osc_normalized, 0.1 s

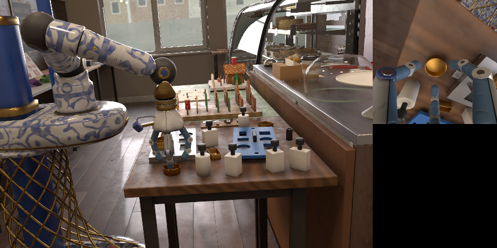R 423 -285 46, 1 0 -100, -1 100 0, 64, tips 0 -40 147, 35 20 146, -35 20 146. Base. Camera 535 -1208 411, -6 96 -27, 100 4 -7

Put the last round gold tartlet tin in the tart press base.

[-0.006, 0.007, -0.030, 0.000, 0.000, 0.000, 0.22, 0.000, 0.000, 0.000, 0.000, 0.000, 0.000, 0.000, 0.000, 0.000, 0.000, 0.000, 0.000]
